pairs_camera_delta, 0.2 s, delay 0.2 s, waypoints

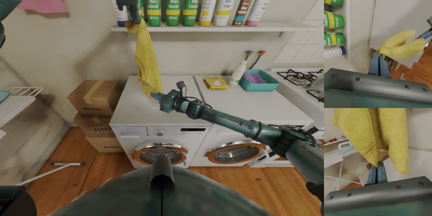R -40 -66 523, -82 -35 46, 58 -58 57, 2. L -84 -293 351, 0 10 100, -2 100 -10, 3. Base. Head 0 45. Camera 1358, 0 -71 -71

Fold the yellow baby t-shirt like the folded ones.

R: position x=+21 y=-14 z=-11 rotation rx=+0.6 ry=+5.4 rz=-5.0 grip=-2 | L: position x=-6 y=+1 z=-1 rotation rx=+0.0 ry=+0.0 rz=-0.1 grip=-3 | base forward=+0 left=+0 turn_left=+0.0 | head pan=+0.6 tilt=-0.1
